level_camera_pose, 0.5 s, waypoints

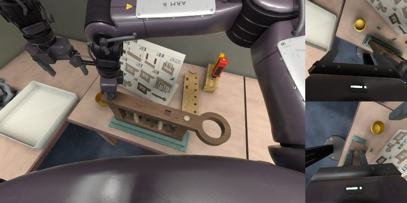R -164 410 280, -24 97 -4, -16 0 99, 18. L -309 351 338, 0 100 0, 100 0 4, 110. Base. Camera 684, 0 86 51, 100 0 0
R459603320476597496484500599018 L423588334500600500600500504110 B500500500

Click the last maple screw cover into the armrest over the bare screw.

R459604320476597497484500599000
